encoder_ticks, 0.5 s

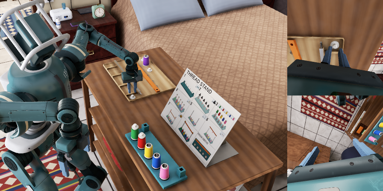R joints -21 137 34 100 -47 86 -149, 414 -290 369, 0 0 -100, 0 100 0, 110. L joints 90 119 -111 120 79 -72 132, 199 515 56, -1 0 -100, -77 -64 1, 22. Torso joints 375. Base. Camera 953 -899 1220, -35 72 -60, 90 43 0
1809,3607,2430,3183,1514,3030,353,110,3068,3399,783,3412,2948,1229,3556,22,375,0,0,2048

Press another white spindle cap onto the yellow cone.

1809,3606,2430,3183,1514,3030,353,110,3053,3362,710,3380,2919,1315,3573,22,375,0,0,2048
